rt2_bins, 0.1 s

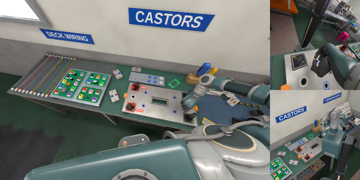R 247 -395 119, -18 -5 -98, -45 89 3, 1, tips 17 34 106, 18 57 108, 7 43 71, -10 40 64, -21 39 58. Base. Head -10 60. Camera 124 -11 718, 49 -9 -87, -17 -98 0

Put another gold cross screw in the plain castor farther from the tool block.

0 125 126 119 128 128 131 254 128 128 128 128 128 128 128 128 128 128 128 128 128 128 128 128 128 128 128 128
